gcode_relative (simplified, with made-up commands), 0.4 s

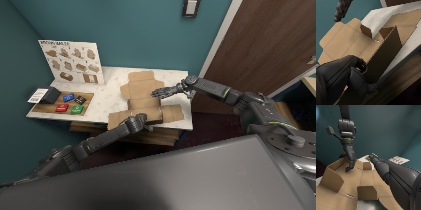R 470 -122 98, -15 44 -89, 20 89 40, 25, tips 47 87 62, 23 121 81, 3 129 85, -15 122 82, -34 103 72. L 374 26 17, -9 2 -100, -95 29 9, 38, tips 13 -17 104, 18 -71 105, 3 -63 105, -10 -60 102, -23 -61 92. Base. Camera 117 -14 669, 50 -10 -86, -19 -98 0

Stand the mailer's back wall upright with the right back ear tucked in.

T1 G91 G1 X0.6 Y9.1 Z-0.4 A1.6 B16.2 C-3.2 S24.7
T1 M100 (ring) 0.1 -0.2 -0.1
T2 G91 G1 X0.0 Y0.0 Z0.0 A0.0 B0.0 C0.0 S35.2
